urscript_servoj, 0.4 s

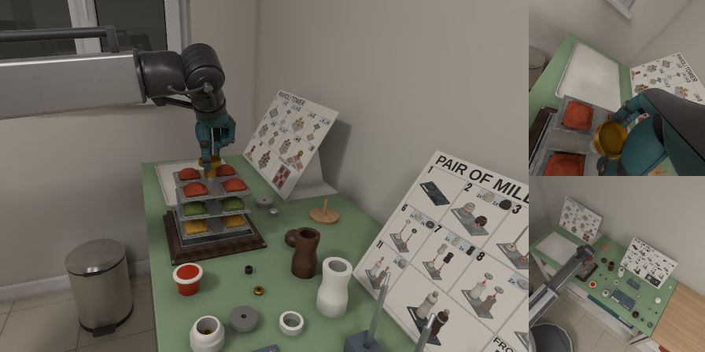R joints -17 96 208 33 -81 -69, 701 313 192, 2 -3 -100, 8 100 -2, 52, tips 15 13 122, 24 81 123, 7 78 123, -9 31 78, -18 32 70. Torso joints 688. Base. Camera 780 -378 452, 6 92 -40, 100 -5 4
servoj([-0.3035, 1.6683, 0.208, 0.5699, -1.4138, -1.2087])
rq_move(114)
set_thumb([0.015, 0.013, 0.122])
set_index([0.024, 0.081, 0.123])
set_middle([0.007, 0.078, 0.123])
set_ring([-0.009, 0.031, 0.078])
set_little([-0.018, 0.032, 0.070])
set_torso([0.688])
set_base([0.000, 0.000, 0.0000])

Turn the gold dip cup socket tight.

servoj([-0.3109, 1.6700, 0.197, 0.5354, -1.3574, -1.1118])
rq_move(170)
set_thumb([0.016, 0.033, 0.119])
set_index([0.023, 0.074, 0.123])
set_middle([0.006, 0.067, 0.120])
set_ring([-0.009, 0.030, 0.073])
set_little([-0.016, 0.031, 0.064])
set_base([0.000, 0.000, -0.0002])
